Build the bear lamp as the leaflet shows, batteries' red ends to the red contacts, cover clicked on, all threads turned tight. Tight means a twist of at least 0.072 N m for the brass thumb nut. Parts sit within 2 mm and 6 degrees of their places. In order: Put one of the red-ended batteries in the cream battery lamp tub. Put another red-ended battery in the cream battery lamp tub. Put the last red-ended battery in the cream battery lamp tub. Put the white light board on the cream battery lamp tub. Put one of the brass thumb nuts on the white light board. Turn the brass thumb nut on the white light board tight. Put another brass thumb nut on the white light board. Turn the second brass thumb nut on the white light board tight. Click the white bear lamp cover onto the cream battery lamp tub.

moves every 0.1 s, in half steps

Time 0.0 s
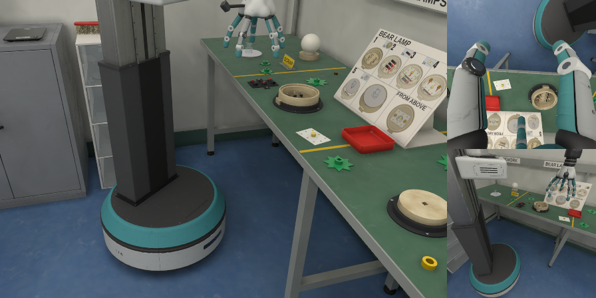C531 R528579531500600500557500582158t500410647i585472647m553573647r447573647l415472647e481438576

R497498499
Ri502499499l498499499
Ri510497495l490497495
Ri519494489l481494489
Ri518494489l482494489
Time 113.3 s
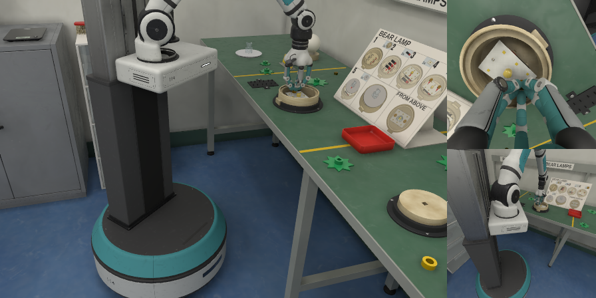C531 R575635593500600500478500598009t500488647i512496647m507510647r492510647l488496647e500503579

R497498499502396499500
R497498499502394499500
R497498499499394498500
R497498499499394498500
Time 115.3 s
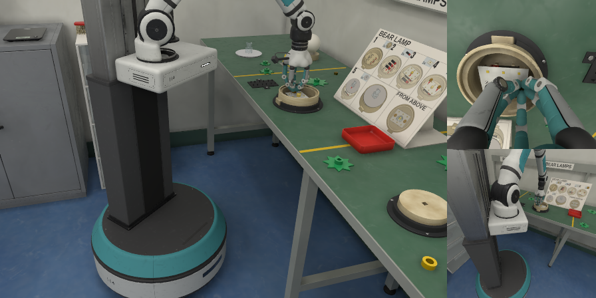C531 R575635594501600499564500577009t500487647i512496647m508510646r493510647l489496646e500504579

R497504499500606500500r499499499
R497504499500606500500
R497504499502608499500
R497504499502608499500r500499500
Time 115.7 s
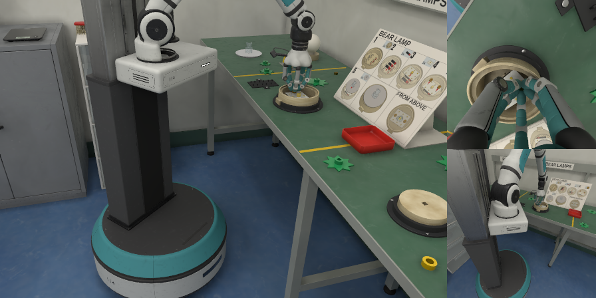C531 R575635594500600499599500510009t500487647i512496647m507510647r492510646l488496647e501504579

R496504498500608500500i498501499m499500500r501500500
R499504498500608500500
R497504499500608500500i498502499
R497504499502608499500
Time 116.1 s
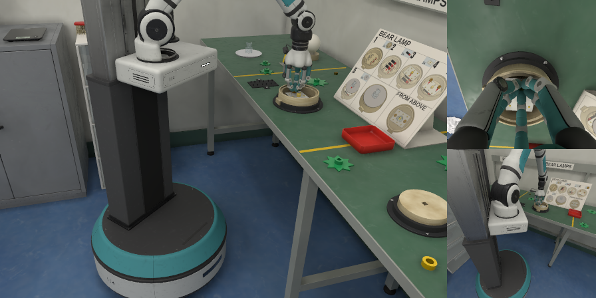C531 R575635594500600499578500437009t500487647i512496647m507510647r493510647l488496647e501504579

R497504499502608499500i499501499
R496504498500608500500m499499499
R497504499500608500500
R497504499500606500500l500499501
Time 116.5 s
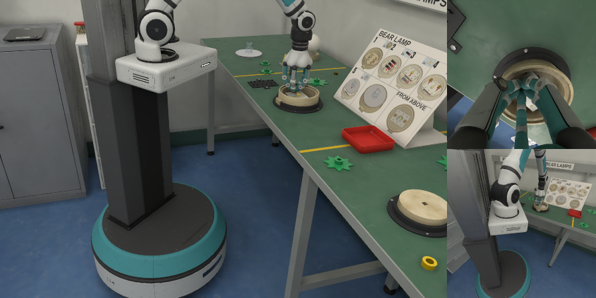C531 R575636594500600500511500401009t500488647i512496646m507510647r493510647l488497647e501504579

R496504498500606500500r500499500
R496504498500608500500i499500500
R497504499500608500500l500499500
R497504499500608500500
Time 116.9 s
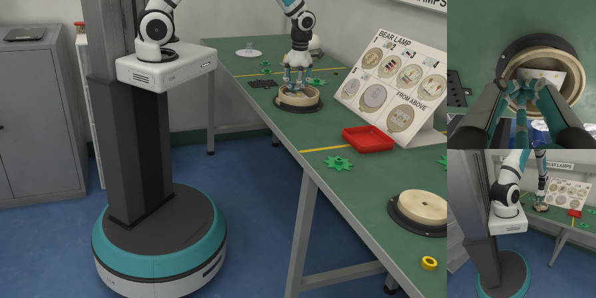C531 R575635594500600500439500421009t500488647i512496647m507510647r493511647l489497647e501504579

R497504499499604498500
R497504499499568498500
R497504499500528500500
Rl500498501
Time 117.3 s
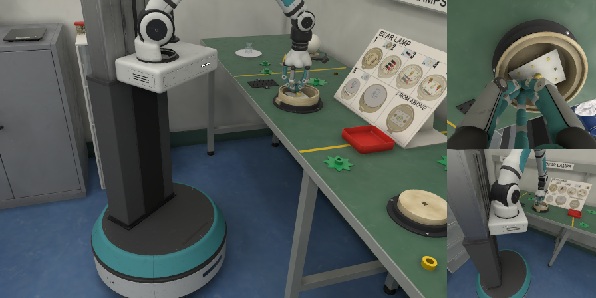C531 R575636594500600500409500459009t500488647i512496647m507510647r493511647l488497646e501504579

hold
Rr501499499
R497498499
R497492499500496500500l500498500
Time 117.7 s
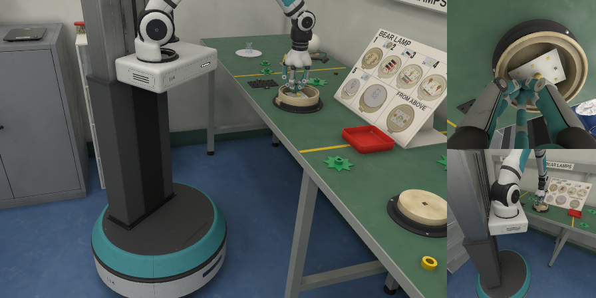C531 R575635594500600500408500460009t500488647i512496647m507510647r493510647l488496647e501504579

R497492499500462500500r500499500
R496494498500422500500l500500499
R496498498500402500500
R497498499500396500500m500499500l501501500
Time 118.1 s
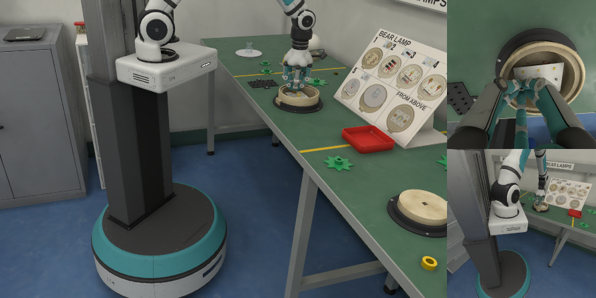C531 R575635593500600500437500422009t500488647i512496647m507510647r492510647l488496647e500503579

R497498499500394500500
R497498499500394500500
R497498499500396500500
R498498501500396500500
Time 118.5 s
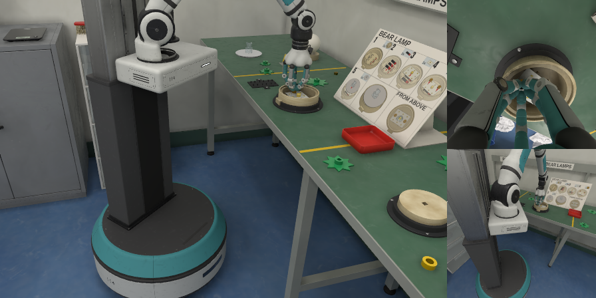C531 R574635593500600499509499400009t500488647i512496647m508510647r492510647l488496647e500503579

R497498499500394500500
R497498499500394500500
R499498498500396500500
R499498498500396500500
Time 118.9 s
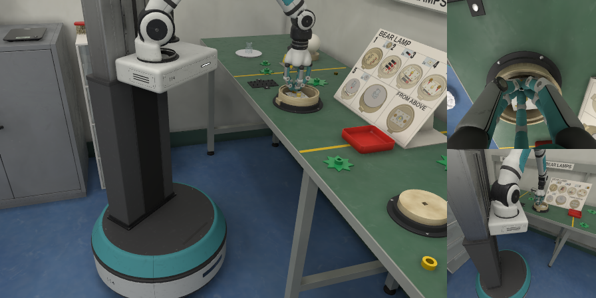C531 R575635593500600499577500436009t500488647i512496647m508510647r492510647l488496647e500503579

R497498499500394500500
R497498499500394500500
R498498501500396500500
R497498499500396500500
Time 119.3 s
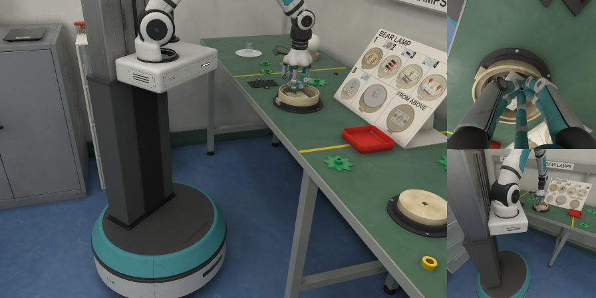C531 R575635593500600499600500508009t500488647i512496647m508510647r492510647l488496647e500503579

R497498499500394500500
R497498499500394500500
R497498499500394500500
R497498499500396500500
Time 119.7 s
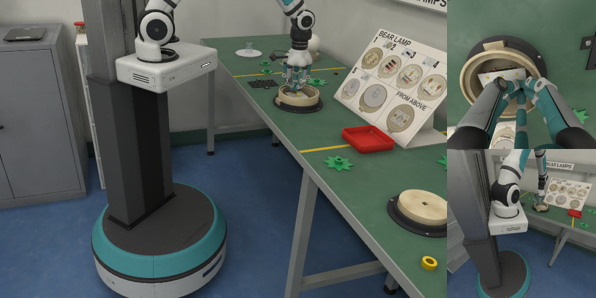C531 R574635593500600500565500576009t500488647i512496647m508510647r492510647l488496647e500503579

R497496499500396500500
R500496500499394498500
R500498500499394498500
R497498499500396500500
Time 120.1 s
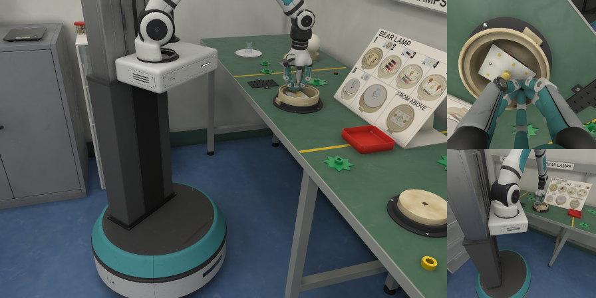C531 R575635593501600500493500600009t500488647i512496647m508510647r492510647l488496647e500503579

R497498499500396500500
R497498499500394500500
R497498499500394500500
R497498499500396500500
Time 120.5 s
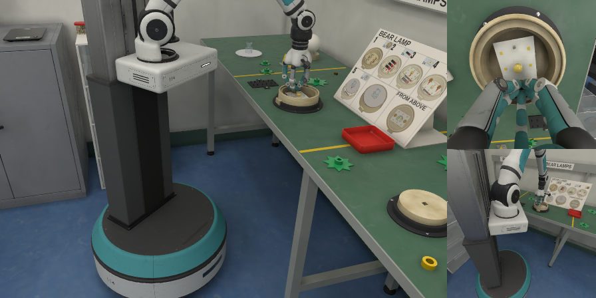C531 R575635593500600500425500567009t500488647i512496647m508510647r492510647l488496647e500503579

R497498499499396498500
R497498499499402498500
R497504499500438500500
R497510499500484500500
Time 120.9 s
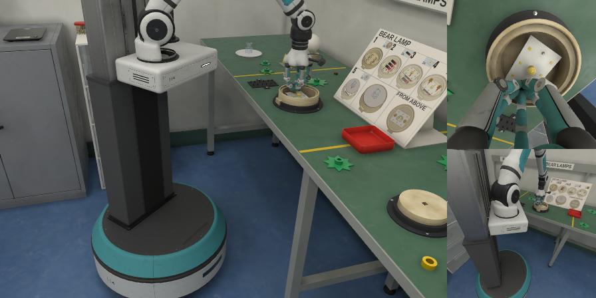C531 R575635593500600500400500508009t500488647i512496647m508510647r492510647l488496647e500503579

R497508499500540500500
R497504499500582500500
R497504499500602500500
R497504499500606500500m499500499
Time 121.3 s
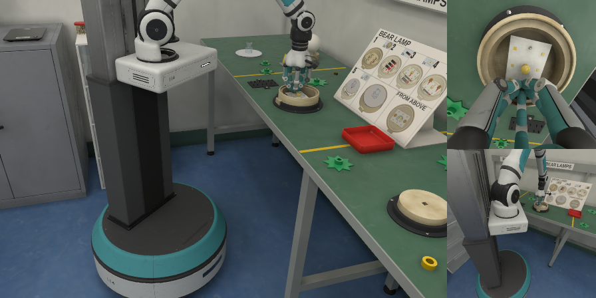C531 R575636594501600500415500552009t500488647i512496647m508510647r493510647l488497647e501504579

R497504499500608500500r500499499
R497504499500608500500l500500499
R497504499500608500500
R497504499500608500500
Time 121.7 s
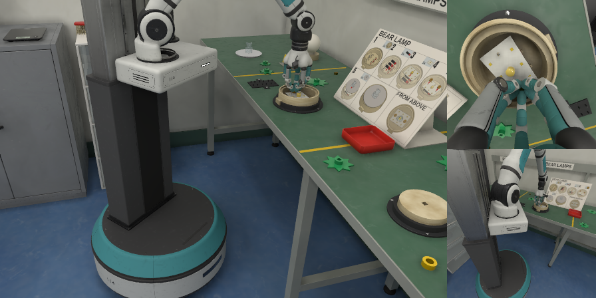C531 R575636594501600500476500597009t500488647i512496647m508510646r493510647l488497646e501504579

R497504499500608500500r501498500l501499500
R497504499502608499500i499501500m498499500
R497504499502608499500i499501499
R496504498500608500500l501500500
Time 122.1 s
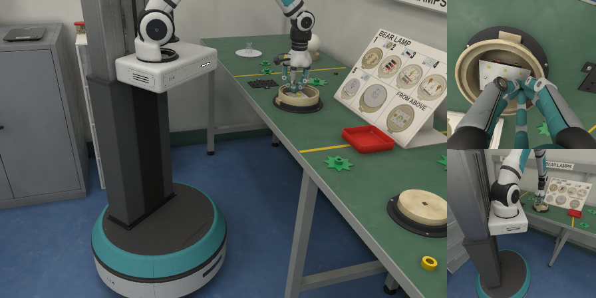C531 R575636594501600500551500586009t500488647i512496647m507510647r493510647l488496647e501504579

R497504499500608500500r501498499
R497504499500606500500
R496504498500606500500i499502500
R496504498500608500500
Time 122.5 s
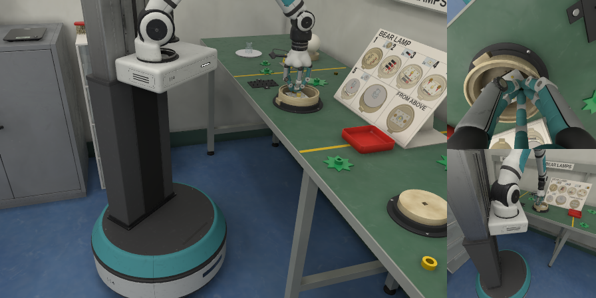C531 R575636594501600499597500525009t500487647i512496647m507510647r493510647l488496647e501504579

R497504499500608500500
R497504499501608502500
R496504498500608500500i499502499
R496504498500608500500t500502499r501499498l501501499
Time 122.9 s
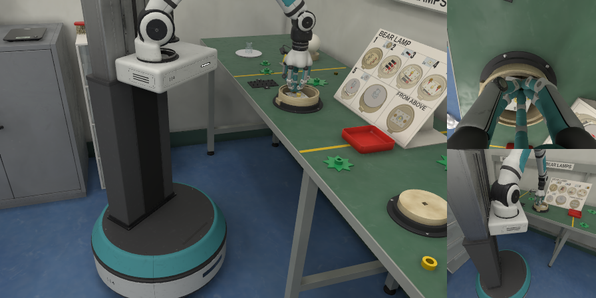C531 R575636593500600499587500450009t500487647i512496647m507510647r493510647l488496647e501504579

R497504499502606499500m499499499
R497504499502608499500
R496504498500608500500
R496504498500608500500r501499500
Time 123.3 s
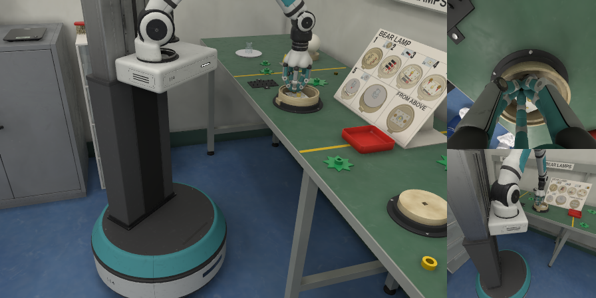C531 R575636594500600500527500404009t500488646i512496646m507510647r492510646l488496646e501504579

R497504499500608500500t500501500l502500500
R496502498500608500500
R496504498500608500500i499502500r501499500
R497504499500608500500i499501500
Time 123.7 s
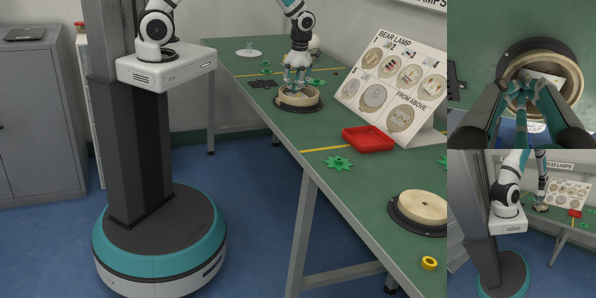C531 R575636593500600500451500413009t500488647i512496647m507510647r492510647l488496647e501504579

R497504499500606500500l502500499
R496504498500598500500
R496504498500560500500
R497504499500522500500
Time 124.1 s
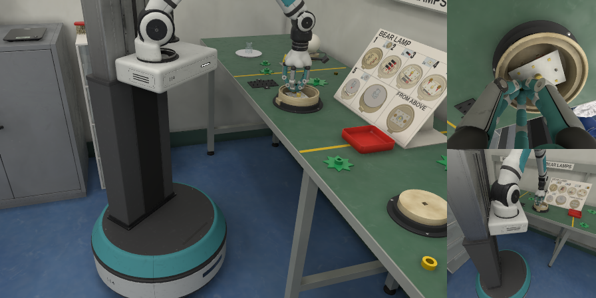C531 R575636593500600500409500458009t500488647i512497647m507510647r493511647l488497647e501504579

Rr501498500
R496504498500502500500r501498499
R496502498i499500499m499498499
R497498499r501498499
R497492499500492500500m500499499
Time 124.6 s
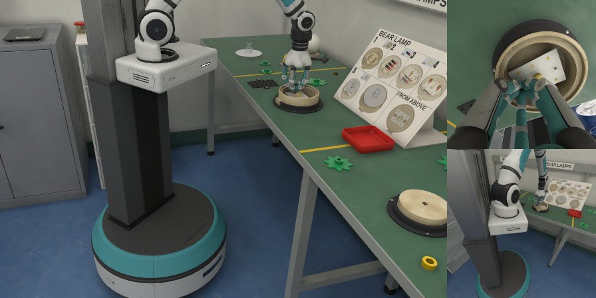C531 R575636594500600500408500460009t500488647i512496647m507510647r493510647l488496647e501504579

R497492499500454500500t500500499i499500500m500499500
R496494498500416500500r500499500l501500500
R497498499500398500500l500500499
R497498499500396500500m499500500l500501500
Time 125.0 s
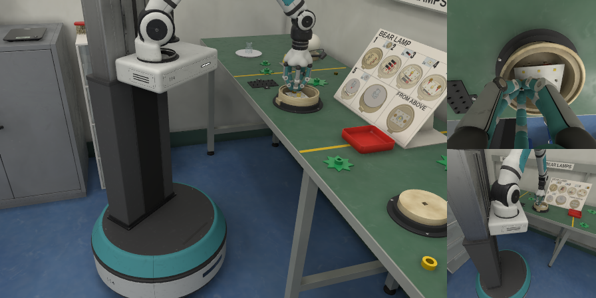C531 R575635593500600500440500420009t500487646i512496647m508510647r493510647l488496647e500503579

R497498499500396500500l500500499
R497498499500394500500t500501500r500500499
R497498499500394500500l501500500
R497498499500396500500
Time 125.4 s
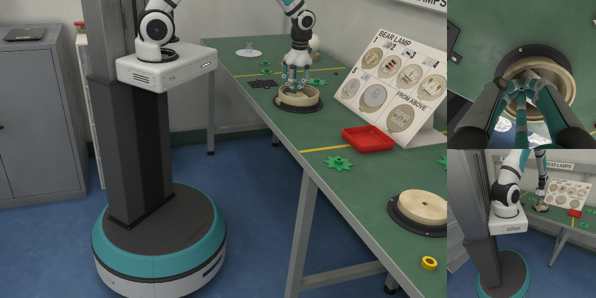C531 R574635593500600500513500401009t500487647i512496647m507510647r492510647l488496646e500503579

R497498499500396500500
R497498499500394500500
R499498498500394500500
R500498500500396500500r501499500
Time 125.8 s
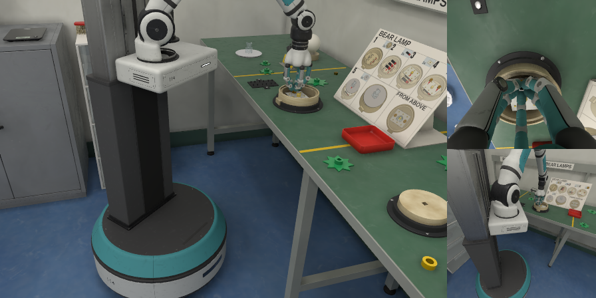C531 R574635593500600499579500439010t500487647i512496647m507510647r492510647l488496647e500503579

R498498501500396500500
R497498499500394500500
R497498499500394500500
R497498499500396500500
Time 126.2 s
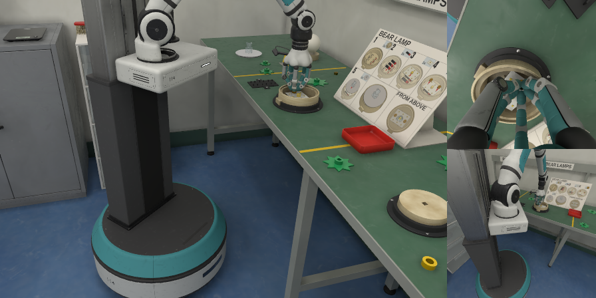C531 R575635593500600500599500512009t500487647i512496647m507510647r492510647l488496647e500503579

R497498499500396500500
R497498499500394500500
R497498499500394500500
R497498499500396500500
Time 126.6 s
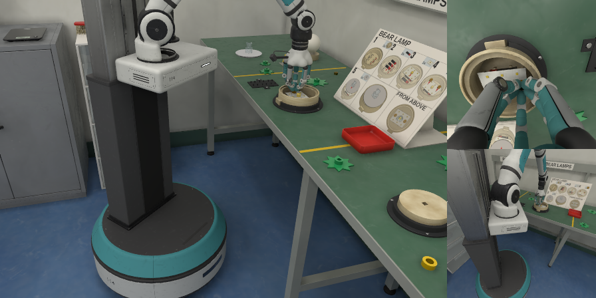C531 R575635593500600500563500578009t500487647i512496647m507510647r492510647l488496647e500503579

R497498499500396500500
R497496499499394498500
R497496499499394498500
R497498499500396500500
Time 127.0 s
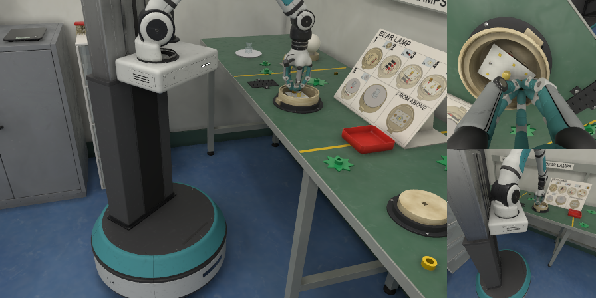C531 R574635593501600500490500599009t500487647i512496647m507510647r492510647l488496647e500503579

R497498499500396500500
R499498498500394500500
R497498499500394500500
R497498499500396500500
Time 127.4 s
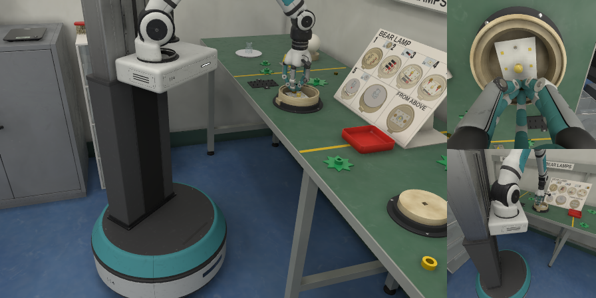C531 R575635593500600500423500564009t500487647i512496647m507510647r492510647l488496647e500503579

R497498499500396500500
R499500498500408500500
R497506499500446500500
R497508499499494498500
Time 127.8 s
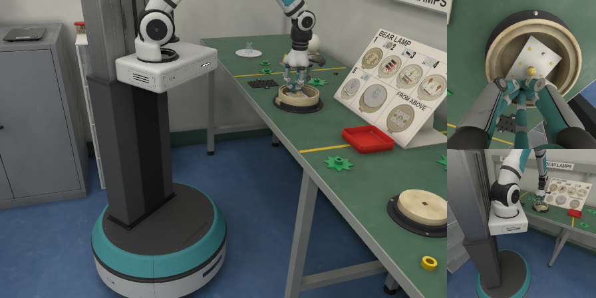C531 R575635593500600500400500508009t500487647i512496647m507510647r492510647l488496647e501504579

R497506499499550498500
R497504499500588500500
R497504499500604500500m500499499
R497504499500608500500
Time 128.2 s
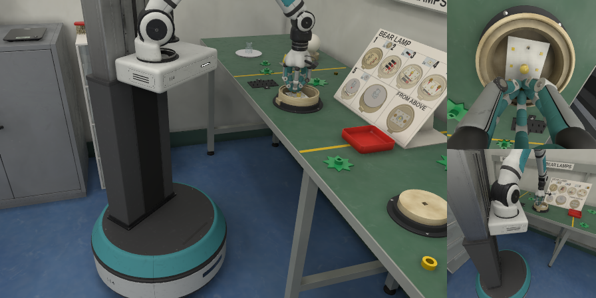C531 R575636593501600500417501556009t500488647i512496647m508510647r493510647l488496647e501504579

R497504499502608499500
R497504499502608499500m499499499
R497504499500608500500
R497504499500608500500
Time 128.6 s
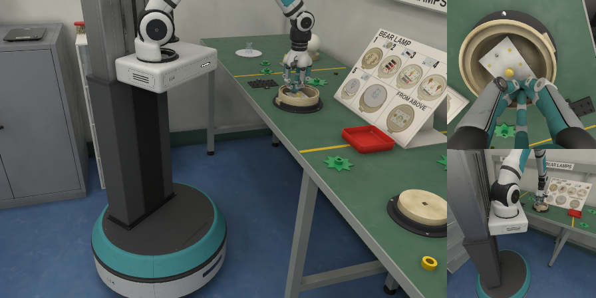C531 R575636594501600500481500598009t500488647i512496647m508510647r493510647l489496647e501504579

R497504499500608500500r500498499
R497504499501608502500i499501499
R499504498501606502500m499499500
R498504497500606500500m499500500r499499500l500500499
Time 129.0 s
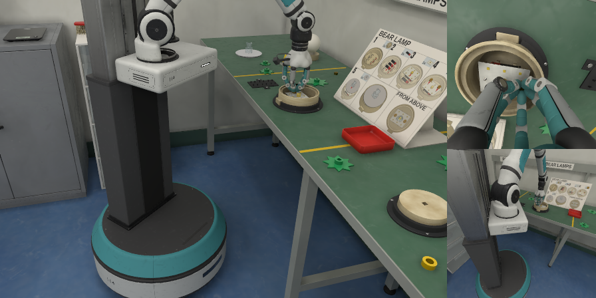C531 R575636594500600500555500584009t500488647i512496647m508510647r493510646l489496647e501504579

R496504498500608500500
R497504499500608500500
R497504499500608500500r499498500
R496502498500608500500t500501500m499499500l501500500
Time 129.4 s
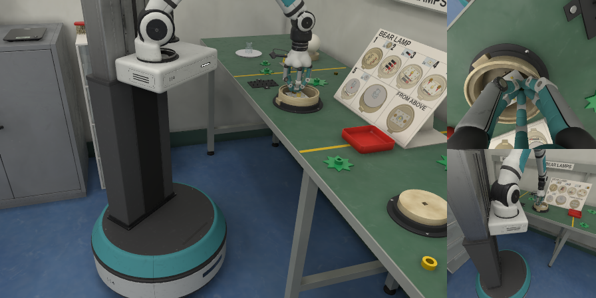C531 R575636594500600499598500521009t500488647i512496647m508510647r493510647l488496646e501504579

R496502498500608500500i498501499
R496504498500608500500m498499500
R496504498500606500500l501500500
R496504498500606500500
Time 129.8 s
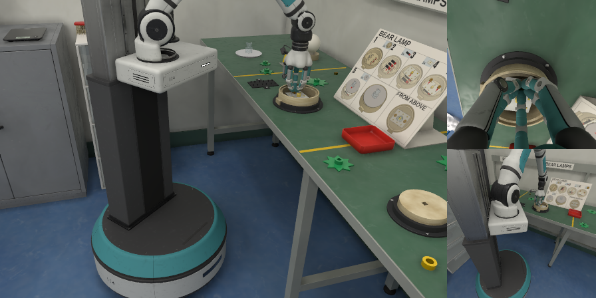C531 R575636594500600499585500447009t500488647i512496647m507510647r493510647l488496647e501504579

R496504498500608500500m499499499
R496504498500608500500
R496504498500608500500i499501500
R497504499502608499500
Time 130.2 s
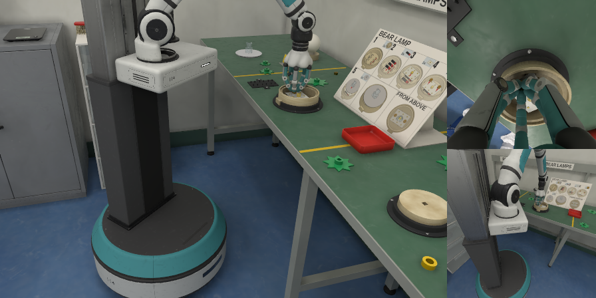C531 R575636593500600500523500403009t500488647i512496647m507510647r493510647l488496647e501504579

R497504499502608499500
R496504498500608500500i499500500m499499499l502501500
R497504499500608500500r500498499
R496504501500608500500m500499500
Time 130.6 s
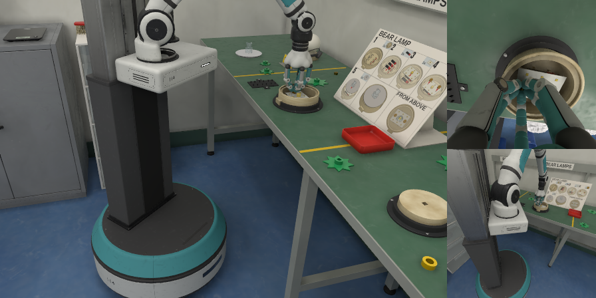C531 R575636593500600500448500415009t500488647i512496647m507510647r492510647l488496647e501504579

R497504499500608500500t500502499i500500499
R497504499500592500500t500501499m500499500r500498499l502500499
R497504499500552500500
Rm499499499
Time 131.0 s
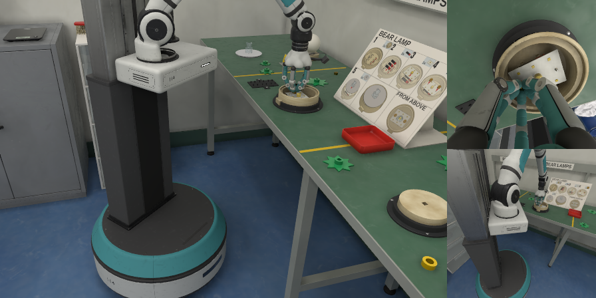C531 R575636594500600500409500460009t500488646i512496647m508510647r493510647l489497647e501504579

Rt500500501i499500500
Rt500500501
R497500499t500498500i501500500m500501499r499499499l499499499
R496494498
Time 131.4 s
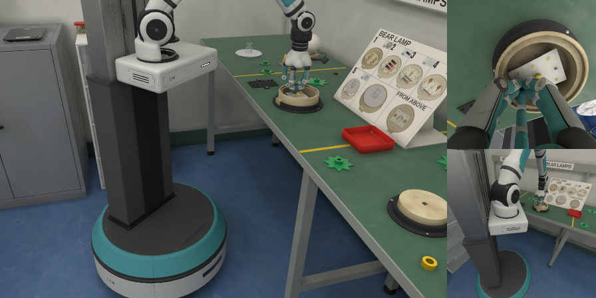C531 R575636594500600500408500460010t500487647i513496647m508511646r493510646l488496647e501504579

R496492498500486500500t500498499r499500500
R497492499500446500500t500499500r499501500l499500500
R497494499500410500500
R498496501500396500500
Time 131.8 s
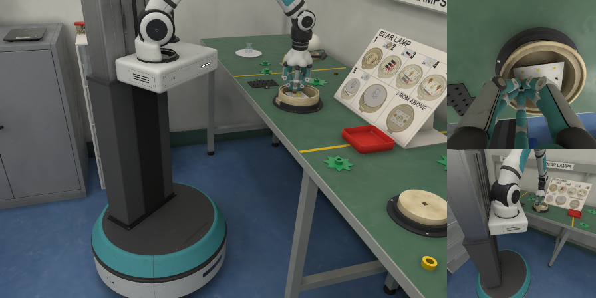C531 R574635593500600500435500424012t500486647i513496647m508511646r492511646l487496646e500503579

R497498499500396500500
R497498499500396500500m500500501r500501501
R497498499500394500500
R497498499500394500500
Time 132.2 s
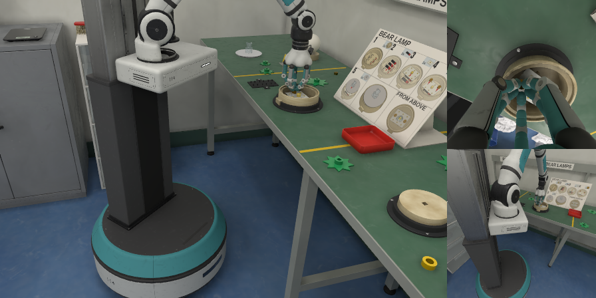C531 R575635593500600500507500400013t500486647i513496647m508511647r491512647l487496646e500503579

R497498499500396500500
R497498499500396500500
R499498498500394500500
R499498498500394500500
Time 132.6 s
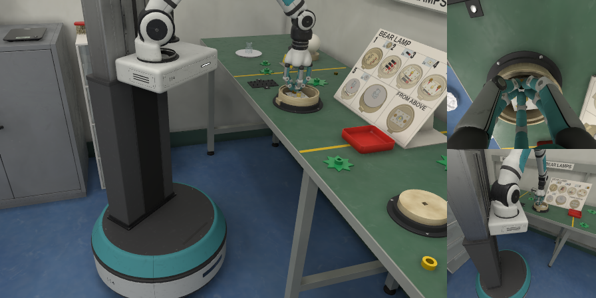C531 R575635593500600499575500434012t500486647i513496647m508511647r491512647l487496646e500503579

R497498499500394500500
R497498499500396500500
R497498499500396500500
R498498501500394500500
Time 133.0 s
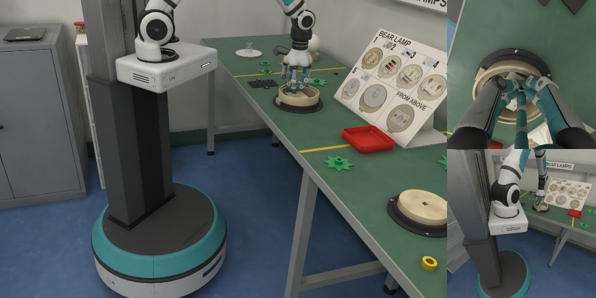C531 R575635593500600499600500505012t500486647i513496647m508511647r491512647l487496646e500503579

R498498501500394500500
R497498499500396500500
R497498499500396500500
R497498499500394500500
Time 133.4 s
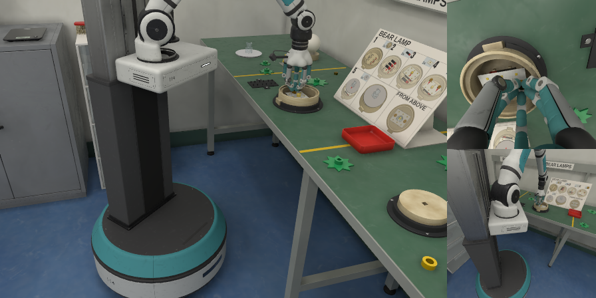C531 R575635593500600500567500574012t500486647i513496647m508511647r491512647l487496646e500503579

R497498499500394500500
R497498499500396500500
R499498498500396500500
R499498498499394498500
